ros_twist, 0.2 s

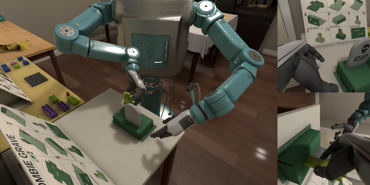R 470 -36 853, 70 -35 -63, 45 89 1, 9, tips 16 30 124, 16 64 125, 7 45 63. L 575 104 846, -31 -59 -74, -89 46 0, 44, tips 15 -6 124, 15 -87 125, 6 -44 74. Base. Camera 981 115 1337, -76 -16 -62, -20 98 -1

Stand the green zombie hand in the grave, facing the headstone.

right_twist: {linear: {x: -0.003, y: 0.001, z: -0.026}, angular: {x: -0.01, y: -0.02, z: 0.00}}
right_gripper: {position: 0.000}
right_thumb: {thumb_x: 0.000, thumb_y: 0.000, thumb_z: 0.000}
right_index: {index_x: 0.000, index_y: 0.000, index_z: 0.000}
right_middle: {middle_x: 0.000, middle_y: 0.000, middle_z: 0.000}
left_twist: {linear: {x: 0.000, y: 0.000, z: 0.000}, angular: {x: 0.00, y: 0.00, z: 0.00}}
left_gripper: {position: 0.045}
left_thumb: {thumb_x: 0.000, thumb_y: 0.000, thumb_z: 0.000}
left_index: {index_x: 0.000, index_y: 0.000, index_z: 0.000}
left_middle: {middle_x: 0.000, middle_y: 0.000, middle_z: 0.000}
cmd_vel: {linear: {x: 0.000, y: 0.000}, angular: {z: 0.00}}
